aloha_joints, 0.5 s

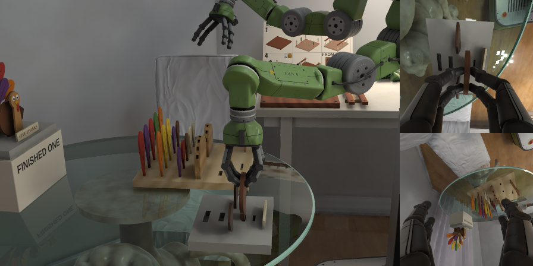R joints 44 15 62 46 104 -155 -92, 540 -439 331, 40 39 -83, -69 72 0, 126, tips 18 -74 147, 18 74 147, -18 74 147, -18 -74 147. L joints 21 4 57 41 46 -128 14, 533 373 130, 0 0 -100, -98 18 0, 4, tips 18 11 146, 18 -10 146, -18 -11 146, -18 10 147. Torso joints 731. Base. Camera 687 1546 651, -4 -95 -32, -100 6 -3
[0.373, 0.072, 0.998, 0.717, 0.798, -2.230, 0.239, 0.04, 0.018, 0.011, 0.146, 0.018, -0.010, 0.146, -0.018, -0.011, 0.146, -0.018, 0.010, 0.147, 0.762, 0.261, 1.086, 0.797, 1.821, -2.700, -1.612, 1.00, 0.018, -0.074, 0.147, 0.018, 0.074, 0.147, -0.018, 0.074, 0.147, -0.018, -0.074, 0.147, 0.731, 0.000, 0.000, 0.000]

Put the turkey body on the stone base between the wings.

[0.372, 0.077, 0.963, 0.722, 0.771, -2.186, 0.212, 0.00, 0.018, -0.001, 0.140, 0.018, 0.009, 0.137, -0.018, 0.009, 0.136, -0.018, -0.010, 0.136, 0.762, 0.261, 1.085, 0.797, 1.821, -2.700, -1.613, 1.00, 0.018, -0.074, 0.147, 0.018, 0.074, 0.147, -0.018, 0.074, 0.147, -0.018, -0.074, 0.147, 0.731, 0.000, 0.000, 0.000]
